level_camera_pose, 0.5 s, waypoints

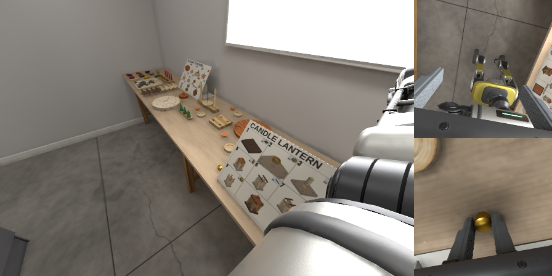R 496 537 123, 0 100 0, 57 0 -82, 24. L -277 -43 45, 0 100 0, 82 0 57, 110. Base. Head -35 40. Camera 1371, 0 64 77, 100 0 0
R624634281500600500557500418024 L431489261500600500582500557110 B500500500 E500500

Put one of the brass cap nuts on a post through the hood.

R624626281500600500565500424017 B499500500
